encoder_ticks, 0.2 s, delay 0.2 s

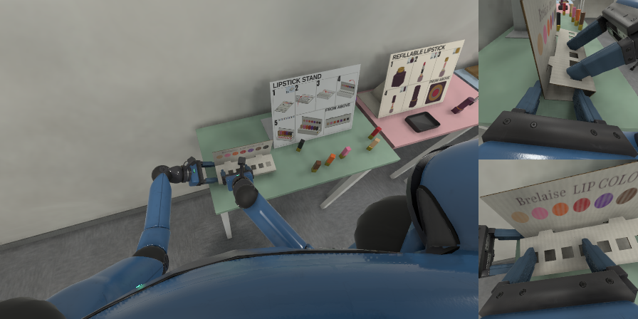R joints -28 -16 113 -26 -54 -145, 478 -94 54, 77 0 -64, 0 -100 0, 89. L joints -5 11 71 65 -78 76, 507 -20 24, 7 -90 -43, -99 0 -16, 61. Torso joints 737. Base. Camera 94 -16 797, 50 -13 -86, -24 -97 0
1730,1871,3335,1748,1435,397,89,1992,2173,2855,2791,1157,2918,61,737,0,0,2048

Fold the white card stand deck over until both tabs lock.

1747,1894,3304,1761,1447,382,89,1988,2174,2846,2780,1165,2906,61,736,0,0,2048
